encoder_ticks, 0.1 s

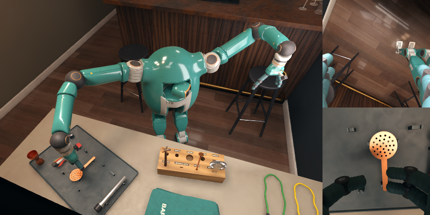R joints 103 92 -118 72 -64 70 -49, 431 -593 112, 2 -1 -100, -76 -65 -1, 27, tips 0 -23 130, 12 22 131, -12 21 131. L joints 69 126 -45 112 -58 100 -77, 259 479 309, 0 0 -100, 0 -100 0, 126, tips 0 75 145, 12 -74 147, -12 -74 147. Torso joints 485. Base. Camera 929 -244 1048, -64 12 -76, 19 98 -1
3225,3098,709,2872,1320,2850,1493,27,0,-23,130,12,22,131,-12,21,131,2828,3483,1537,3317,1390,3182,1176,126,0,75,145,12,-74,147,-12,-74,147,485,0,0,2048

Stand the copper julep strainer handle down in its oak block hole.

3191,3081,717,2801,1349,2856,1430,27,0,-23,130,12,22,131,-12,21,130,2828,3483,1536,3317,1390,3182,1176,126,0,75,145,12,-74,147,-12,-74,147,485,0,0,2048
